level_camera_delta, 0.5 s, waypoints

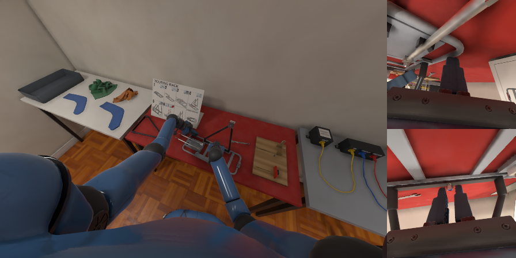R 159 767 472, 20 67 71, -96 0 28, 16. L 18 776 571, 70 71 2, -2 -1 100, 0. Base. Camera 805, 0 78 62, 100 0 0

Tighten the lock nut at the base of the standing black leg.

R500500500501454500484 L500505501499499501501 B500500500
